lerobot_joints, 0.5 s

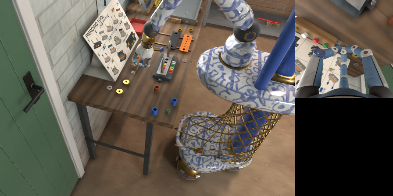R joints -18 39 -5 114 -16 17 -61, 519 73 853, 21 -9 -97, 2 100 -9, 12, tips 0 -15 146, 12 7 146, -11 7 146. Torso joints 572. Base. Camera 230 1047 1745, 16 -64 -75, -96 -29 5
{"j1.pos": -17.8, "j2.pos": 39.2, "j3.pos": -5.5, "j4.pos": 114.4, "j5.pos": -15.7, "j6.pos": 16.8, "j7.pos": -61.2, "grip.pos": 8, "thumb_x.pos": 0.0, "thumb_y.pos": -15.4, "thumb_z.pos": 146.0, "index_x.pos": 11.6, "index_y.pos": 6.8, "index_z.pos": 145.7, "middle_x.pos": -11.4, "middle_y.pos": 6.7, "middle_z.pos": 145.7, "t1.pos": 572.0, "forward.pos": 0.0, "left.pos": 0.0, "turn_left.pos": 0.0}

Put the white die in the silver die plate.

{"j1.pos": -18.8, "j2.pos": 24.3, "j3.pos": -15.3, "j4.pos": 126.9, "j5.pos": -7.2, "j6.pos": 23.4, "j7.pos": -51.6, "grip.pos": 0, "thumb_x.pos": 0.0, "thumb_y.pos": -5.2, "thumb_z.pos": 141.4, "index_x.pos": 1.2, "index_y.pos": -1.1, "index_z.pos": 139.5, "middle_x.pos": -1.0, "middle_y.pos": -1.0, "middle_z.pos": 139.4, "t1.pos": 571.9, "forward.pos": 0.0, "left.pos": 0.0, "turn_left.pos": 0.0}
